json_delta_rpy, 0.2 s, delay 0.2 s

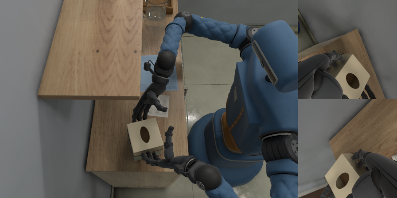R 583 138 166, -10 98 -15, 59 -6 -80, 96, tips 17 -37 106, 32 130 106, 6 128 110, -20 130 104. L 560 216 165, 39 -91 -14, -49 -33 81, 96, tips 17 36 107, 32 -130 106, 6 -128 109, -21 -131 104. Camera 588 433 904, 0 -45 -89, -100 -1 1

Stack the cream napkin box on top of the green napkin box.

{"right": {"position": {"x": -2.1, "y": -26.4, "z": 10.6}, "middle": {"middle_x": 0.0, "middle_y": 8.5, "middle_z": -4.9}}, "left": {"position": {"x": -16.0, "y": 20.5, "z": 11.1}, "middle": {"middle_x": 0.0, "middle_y": -6.7, "middle_z": -4.4}}}
